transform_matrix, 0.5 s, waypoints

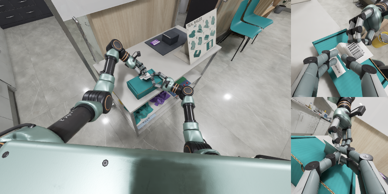R 597 -7 109, 50 86 0, 71 -41 58, 0, tips 0 -5 144, 12 5 146, -12 5 145. L 634 49 107, -2 -70 -72, -99 -9 12, 6, tips 0 12 146, 12 -10 147, -12 -13 148. Base. Head 4 58. Camera 122 5 627, 52 4 -85, 7 -100 0
right matrix: -0.498 0.706 0.504 0.597 0.292 -0.411 0.864 -0.007 0.817 0.577 -0.002 0.109; gripper: 0.000; thumb: 0.000 -0.005 0.144; index: 0.012 0.005 0.146; middle: -0.012 0.005 0.145
left matrix: 0.146 -0.989 -0.025 0.634 -0.710 -0.087 -0.698 0.049 0.689 0.119 -0.715 0.107; gripper: 0.006; thumb: 0.000 0.012 0.146; index: 0.012 -0.010 0.147; middle: -0.012 -0.013 0.148
base: 0.000 0.000 0.000
head: 0.070 1.018

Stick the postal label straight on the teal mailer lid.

right matrix: -0.497 0.707 0.504 0.601 0.293 -0.410 0.864 -0.004 0.817 0.576 -0.004 0.108; thumb: 0.000 0.005 0.140; index: 0.012 -0.007 0.140; middle: -0.012 -0.007 0.140
left matrix: 0.146 -0.989 -0.026 0.634 -0.710 -0.086 -0.699 0.049 0.689 0.120 -0.715 0.106; gripper: 0.005; index: 0.012 -0.011 0.146; middle: -0.012 -0.011 0.147
head: 0.068 1.018
